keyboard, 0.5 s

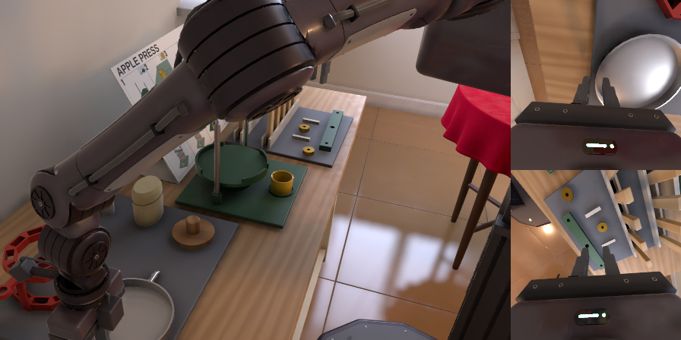R 190 483 1202, 0 100 0, -73 0 69, 24. L -202 620 448, 0 100 0, 29 0 96, 22. Base. Camera 663, 3 55 84, 100 -5 0

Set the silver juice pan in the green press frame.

L> f6 x22
